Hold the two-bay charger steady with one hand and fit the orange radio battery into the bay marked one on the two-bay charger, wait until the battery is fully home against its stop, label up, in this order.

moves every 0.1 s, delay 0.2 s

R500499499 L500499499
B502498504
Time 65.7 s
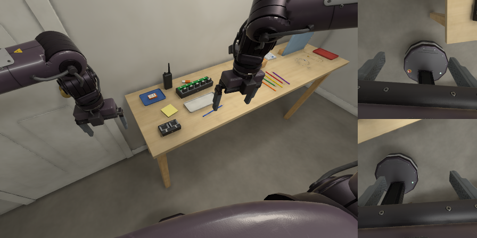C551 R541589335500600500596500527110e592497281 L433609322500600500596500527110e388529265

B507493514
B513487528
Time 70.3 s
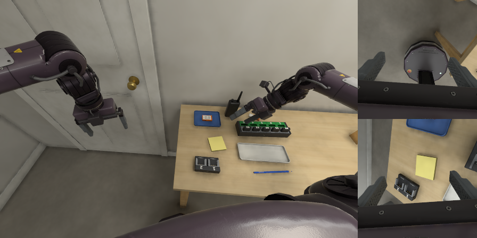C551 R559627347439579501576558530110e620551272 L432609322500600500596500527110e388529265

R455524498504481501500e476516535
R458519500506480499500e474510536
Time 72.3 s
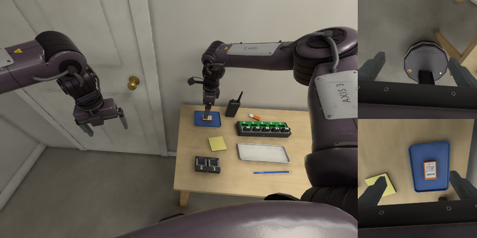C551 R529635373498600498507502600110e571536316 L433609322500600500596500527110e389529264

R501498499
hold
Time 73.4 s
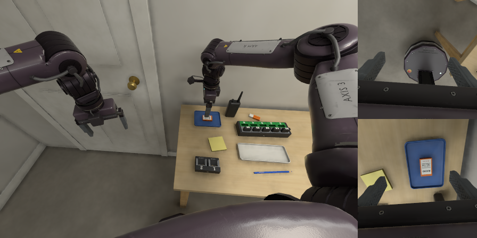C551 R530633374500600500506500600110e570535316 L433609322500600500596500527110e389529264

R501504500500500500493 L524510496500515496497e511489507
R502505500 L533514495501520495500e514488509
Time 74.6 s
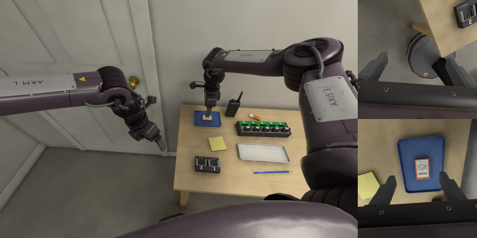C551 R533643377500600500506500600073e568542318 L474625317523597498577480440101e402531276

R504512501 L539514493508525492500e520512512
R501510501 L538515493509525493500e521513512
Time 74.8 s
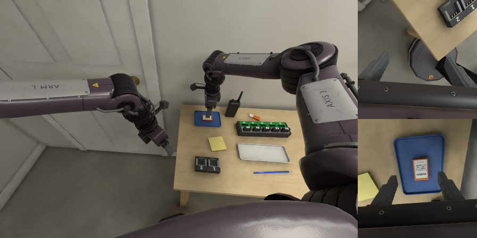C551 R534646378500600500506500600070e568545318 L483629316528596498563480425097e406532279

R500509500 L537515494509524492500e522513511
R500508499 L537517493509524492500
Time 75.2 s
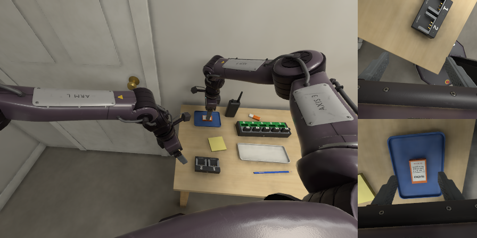C551 R535652379500600500506500600070e566548319 L501636314538592496526485405097e414537284

R499505498 L531523494509517494500
R499503498 L521521496505509496500
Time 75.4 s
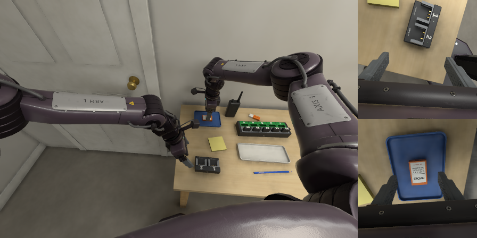C551 R535654379500600500506500600070e565550319 L509640313543590496508492401097e419541286

R499502499 L510518497e513512503
L503509498
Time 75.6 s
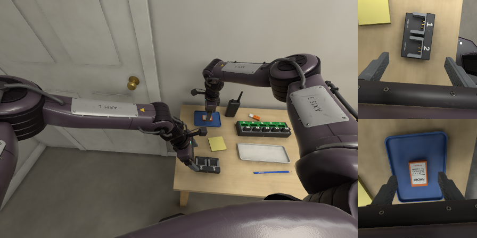C551 R535655379500600500506500600070e565550319 L516645311546589496493498400097e424545288

L500502498
hold
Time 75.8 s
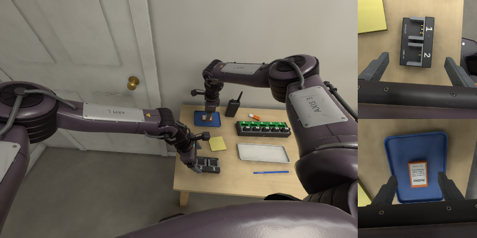C551 R535656379500600500506500600070e564551319 L519650311547588496491500400097e427547288

hold
hold
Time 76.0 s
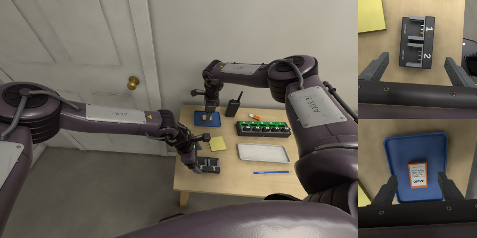C551 R535656379500600500506500600070e564551319 L519650311547588496491500400097e428548288

R500499498
hold
L499499498
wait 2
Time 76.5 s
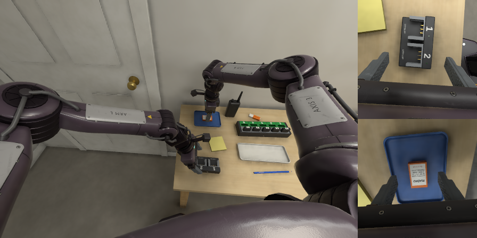C551 R535656379500600500506500600070e564551319 L519650311547588496492500400097e428548288

hold
R495502500500500500488 L499507501501500500492
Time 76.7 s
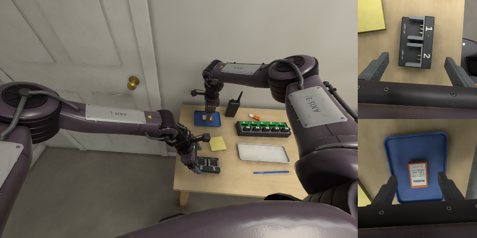C551 R535656379500600500506500600070e564551319 L519650311547588496492500400097e428548288

R491506501500501500483 L500516502501500500489
R493510500 L500519502
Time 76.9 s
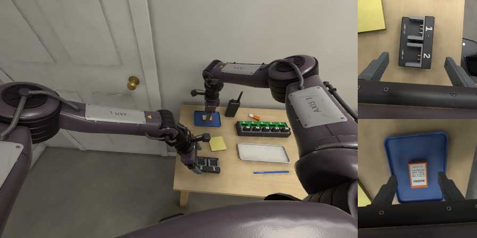C551 R535656379500600500506500600070e564551319 L519651311547588496492500400097e428548288

R497511499500500500486 L500518500500500500486
R500510498 L501517499
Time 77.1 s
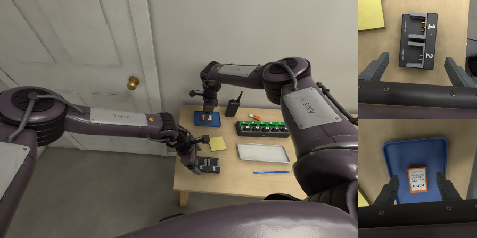C551 R533658380500600500506500600057e562553319 L519655312547588496492500400093e429550289

R500508498 L501515498
R500504498 L499508499
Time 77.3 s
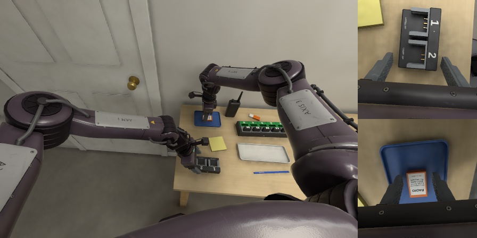C551 R533661380500600499506501600050e560554319 L520659312547588496491500400083e430553288

R499500498501500500500
L499499499
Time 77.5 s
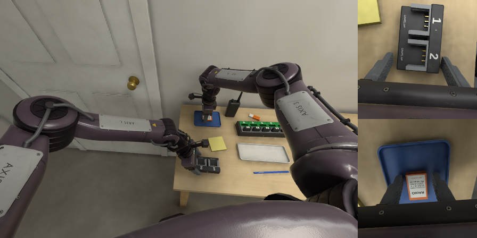C551 R533663380500600499506501600050e559556319 L520662312547588496491500400083e431556288

R500498498500500500460 L499499499500500500460
R500498498500500500460 L500499499500500500460
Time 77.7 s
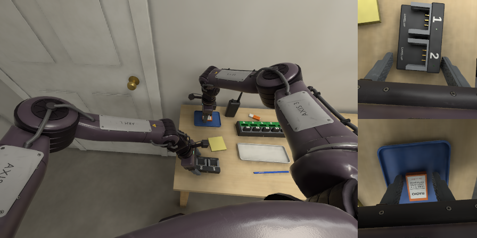C551 R533663380500600500506500600050e560556319 L520663312547588496491500400083e431556288

R500499498500500500460 L500499499500500500460
hold
R499499498 L499499498501500500460
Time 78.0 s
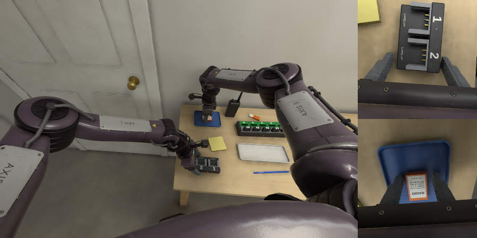C551 R533663380500600500506500600050e560556319 L520662312547588496491500400083e431556288

R499499498500500500460 L499499499501500500490
R500499498500500500490 L499500499500500500490
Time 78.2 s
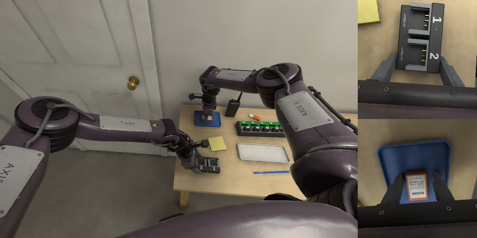C551 R533663380500600500506500600042e560556319 L520662312547588496491500400070e431556288

R500499498500500500490 L499500499500500500490
R500499498500500500490
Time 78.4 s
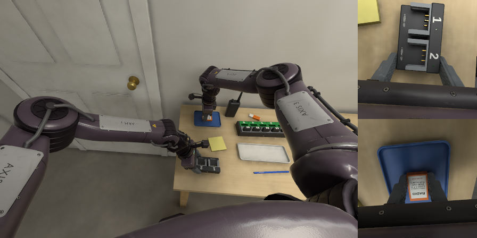C551 R533663380500600500506500600034e560556319 L520662312547588497491501400069e431556288

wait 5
R500489493500502500500
R500479487500506500500
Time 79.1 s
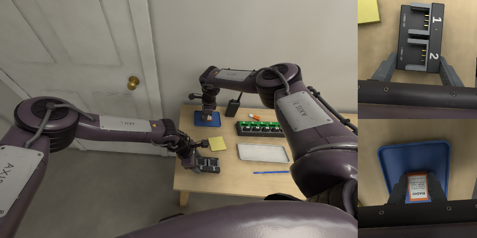C551 R533663380500600500506500600034e559556319 L520662312547588496492500400069e431556288

R501479481501514500500
R502485474500523500500
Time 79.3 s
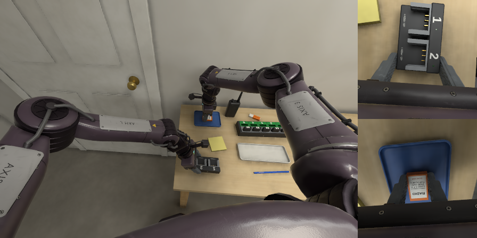C551 R533661379500600500507500600034e562555319 L520662312547588496492500400069e431556288

R502489471499526500500
R501491471500527500500e522498493
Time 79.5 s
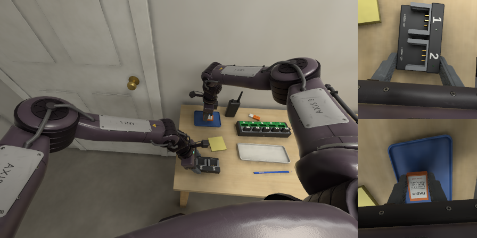C551 R533657375500600501518499598034e568552318 L520662312547588496492500400069e431556288

R501494470500527500500e520497492
R502494470500527500500
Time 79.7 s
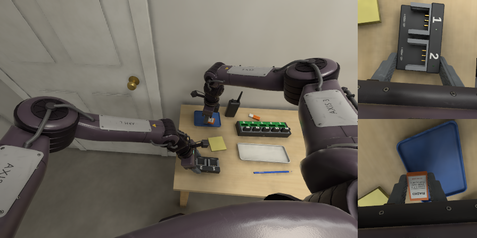C551 R534654369500600500537500593034e575551316 L520662312547588496492500400069e431556288

R502495470500527500500
R502496470499527500500
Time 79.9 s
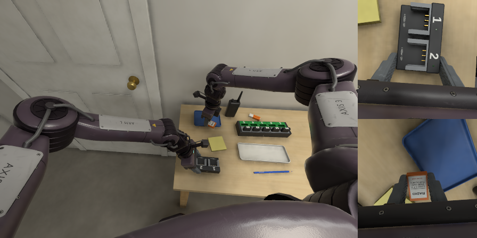C551 R534653363500600501556499583034e580550314 L520662312547588496492500400069e431556288

R501496471499527500500
R501497470500527500500
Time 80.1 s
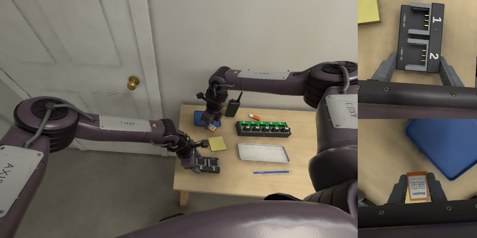C551 R535652356500600501572499569034e585551311 L520662312547588496492500400069e431556289

R501498469500527501500
R501498470500527501500
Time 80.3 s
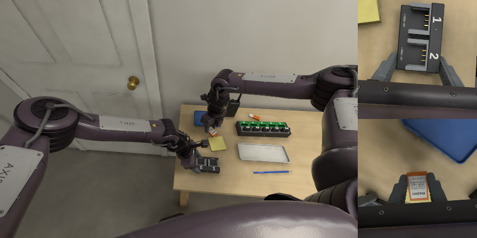C551 R535651350500600500585500553034e589551309 L520662312547588496492500400069e431556289

R501500470500527500500e509502493
R501502471500526500500
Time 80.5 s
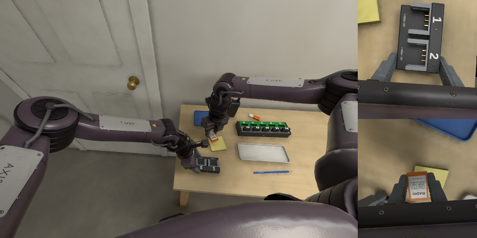C551 R536651344500600501594500534034e593553306 L520662312547588496492500400069e431556289

R500508474500520500500
R500514477500512500500
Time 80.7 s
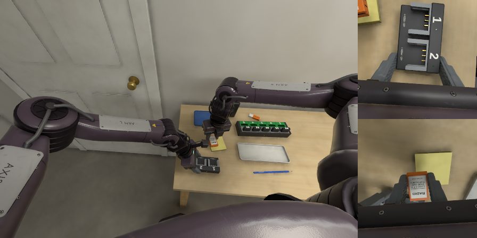C551 R536651337500600501599500513034e596553304 L519662312547588496491500400069e431556289

R500515486500506500500
R500513494
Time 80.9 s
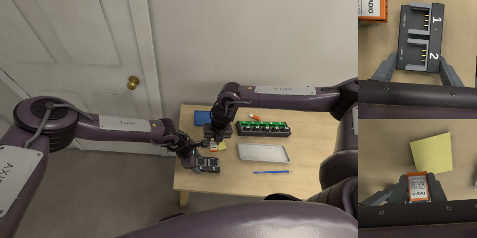C551 R536653332500600501600500497034e598554303 L519662312547588496492500400069e431556289

R499508498
R499504499
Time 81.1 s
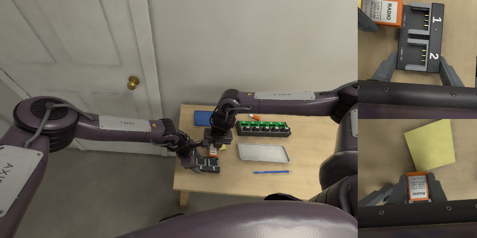C551 R536656328500600501600500492034e598556302 L519662312547588496492500400069e431556289

hold
R500499499
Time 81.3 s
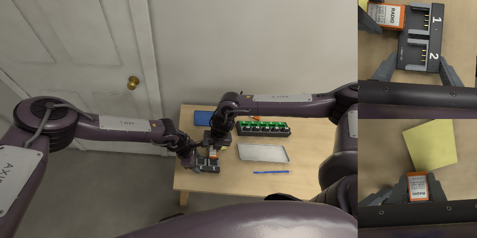C551 R536659328500600501600500491034e598556302 L519662312547588496492500400069e431556289

hold
hold
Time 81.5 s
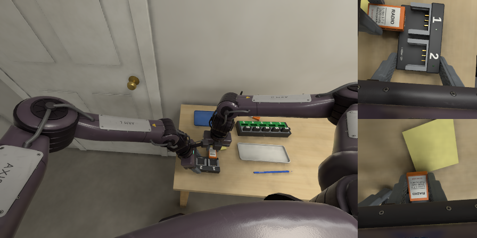C551 R536659328500600501600500492034e597557302 L520662312547588496492500400069e431556289

hold
hold
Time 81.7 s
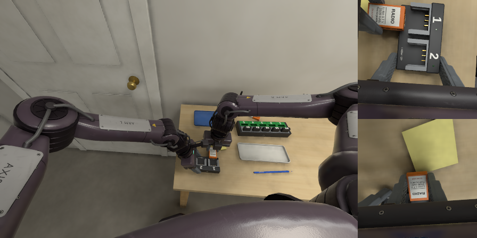C551 R536659328500600501600500492034e598557302 L520662312547588496492500400069e431556289

hold
R498499500
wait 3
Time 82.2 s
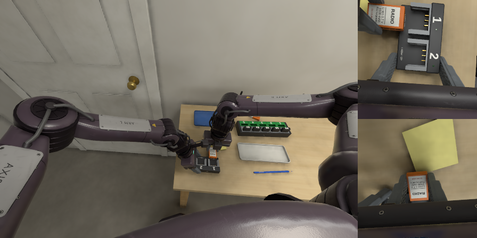C551 R536659328500600501600500492034e597557303 L519662312547588496492500400069e431556289

R501500496
R502501494499500501500
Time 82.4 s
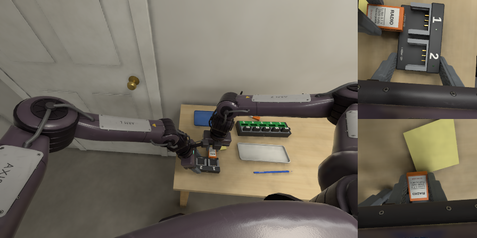C551 R536659328500600501600500492034e597557303 L520662312547588496492500400069e431556289

R501501493
R500500493500500500500
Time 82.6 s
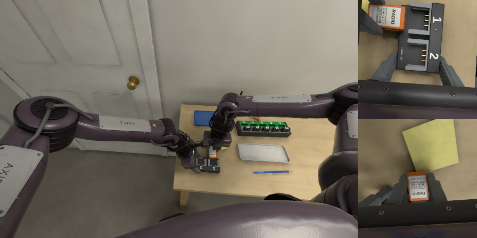C551 R536659327500600501600500492034e598557302 L520662312547588496492500400069e431556289

R499499492
R499499492
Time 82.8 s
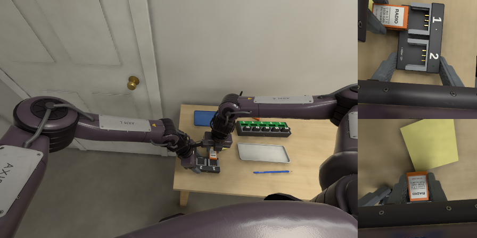C551 R537660326499600500600501492034e598557302 L519662312547588496492500400069e431556289

R499500491
R499500489
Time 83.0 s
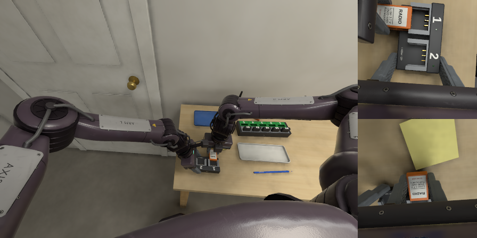C551 R537659325499600500600501492034e599557301 L520662312547588496491500400069e431556289

R499499489
R499499490
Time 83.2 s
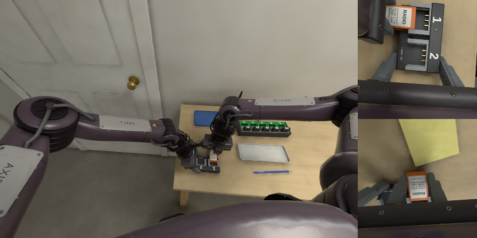C551 R536660323499600500600501492034e599557301 L520662312547588496491500400069e431556289

R499499491 L499499500500499500500
R499500492 L499500501500498500500
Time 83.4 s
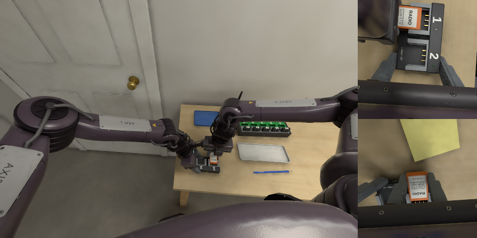C551 R536660321499600501600501491034e600557301 L520662312547588496491500400069e431556289

R498500491 L499499502
R498500491 L499499503501497500500
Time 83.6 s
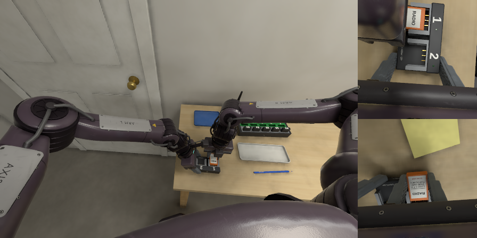C551 R536660319500600501600500491034e600557300 L520662312547588496491500400069e431556289

hold
R499500494
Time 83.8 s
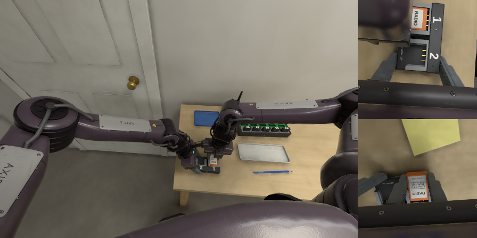C551 R536659319500600501600500491034e600558300 L520662312547588496491500400069e431556289

hold
hold
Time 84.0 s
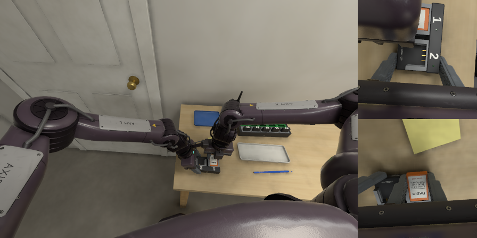C551 R536659318500600501600500492034e600558300 L520662312547588496492500400069e431556289

R499500497 L500499503501498500500
R499500499e497497503 L499499502501499500500
R500500501 L499499501501500500500
R500499503 L499500499
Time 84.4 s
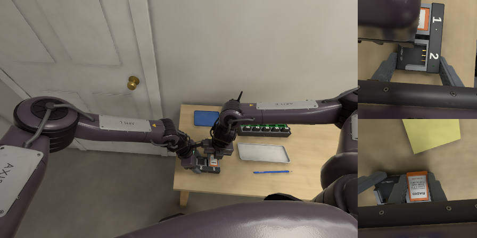C551 R536660318500600501600500491034e600558300 L520662312547588496491500400069e431556289

L500500498500501500500
hold
